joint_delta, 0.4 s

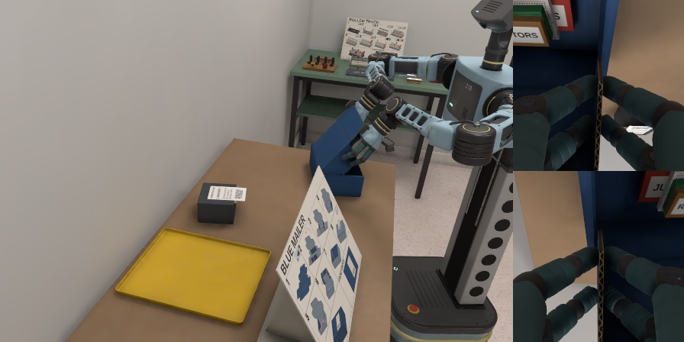R joints 81 39 -88 121 46 -86 -5, 504 -90 142, 60 -1 -80, 3 100 1, 0, tips 19 -6 131, 19 9 131, -19 8 131, -19 -7 130. L joints 88 47 -95 124 -131 79 172, 509 125 142, 60 -1 -80, 0 100 0, 0, tips 18 7 130, 19 -6 131, -19 -8 131, -19 5 131. Torso joints 665. Base. Camera 865 1384 795, -4 -87 -49, -100 2 4

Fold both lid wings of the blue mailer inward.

R500500499500499501500523t500485500i500511500m500511500r500486500 L500500500500499501502500t500485492i500525485m500523487r500477487 B500500500
